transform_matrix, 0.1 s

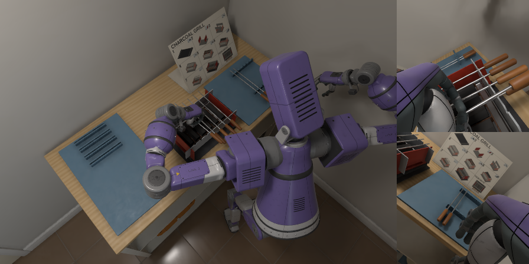R 320 -285 253, 0 0 -100, 82 57 0, 28, tips 15 25 124, 23 69 125, 6 68 125, -10 40 66. L 340 286 162, -7 -21 -98, -48 86 -15, 0, tips 18 -38 107, 19 -52 108, 7 -45 63, -10 -43 56. Base. Camera -234 442 1222, 44 -12 -89, -24 -97 1
right matrix: -0.574 0.819 -0.003 0.320 0.819 0.574 -0.003 -0.285 -0.001 -0.004 -1.000 0.253; gripper: 0.028; thumb: 0.015 0.025 0.124; index: 0.023 0.069 0.125; middle: 0.006 0.068 0.125; ring: -0.010 0.040 0.066
left matrix: -0.873 -0.483 -0.074 0.340 -0.460 0.864 -0.206 0.286 0.163 -0.146 -0.976 0.162; gripper: 0.000; thumb: 0.018 -0.038 0.107; index: 0.019 -0.052 0.108; middle: 0.007 -0.045 0.063; ring: -0.010 -0.043 0.056
base: 0.000 0.000 0.000

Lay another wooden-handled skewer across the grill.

right matrix: -0.574 0.819 -0.004 0.321 0.819 0.574 -0.001 -0.287 0.002 -0.004 -1.000 0.252
left matrix: -0.873 -0.482 -0.074 0.341 -0.460 0.864 -0.204 0.285 0.162 -0.144 -0.976 0.163; thumb: 0.019 -0.050 0.100; index: 0.022 -0.041 0.101; ring: -0.010 -0.042 0.057
base: 0.000 0.000 0.001
